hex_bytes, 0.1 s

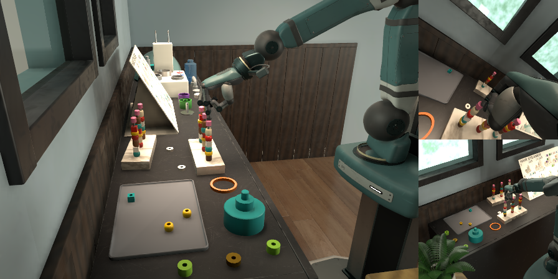R 3 292 858, -19 98 -9, -98 -18 10, 0, tips 21 44 81, 17 47 124, 6 44 74. Base. Camera 454, 0 39 92, 100 0 0

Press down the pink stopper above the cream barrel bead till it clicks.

7FA7F582E800800800FFF8008008007FF814804800800800800800800
